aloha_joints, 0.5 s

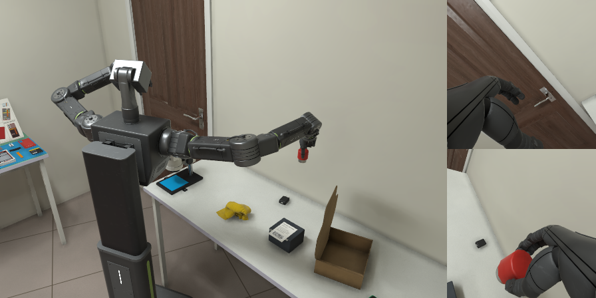R joints 56 116 -57 81 127 -64 -41, 325 -643 437, 0 1 -100, 99 11 0, 36, tips 11 13 104, 20 62 105, 5 62 105, -9 36 47, -18 35 43. L joints 107 69 -74 123 72 -73 48, 503 231 551, 33 -6 -94, -93 16 -34, 64, tips 12 -1 105, 20 -78 105, 5 -78 106, -8 -33 55, -18 -33 49. Torso joints 854. Base. Camera -1014 -830 1156, 82 33 -47, 38 -93 0
[1.872, 1.206, -1.296, 2.145, 1.261, -1.270, 0.831, 0.80, 0.012, -0.001, 0.105, 0.020, -0.078, 0.105, 0.005, -0.078, 0.106, -0.008, -0.033, 0.055, -0.018, -0.033, 0.049, 0.971, 2.017, -0.990, 1.422, 2.221, -1.117, -0.710, 0.45, 0.011, 0.013, 0.104, 0.020, 0.062, 0.105, 0.005, 0.062, 0.105, -0.009, 0.036, 0.047, -0.018, 0.035, 0.043, 0.854, 0.000, 0.000, 0.000]

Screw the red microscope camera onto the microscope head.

[1.873, 1.203, -1.296, 2.145, 1.260, -1.273, 0.833, 0.80, 0.012, -0.001, 0.105, 0.020, -0.077, 0.105, 0.005, -0.078, 0.106, -0.008, -0.033, 0.055, -0.017, -0.033, 0.049, 0.971, 2.016, -0.990, 1.418, 2.221, -1.119, -0.712, 0.27, 0.013, 0.039, 0.097, 0.018, 0.048, 0.102, 0.004, 0.050, 0.101, -0.009, 0.036, 0.047, -0.018, 0.034, 0.044, 0.854, 0.035, 0.156, 0.075]
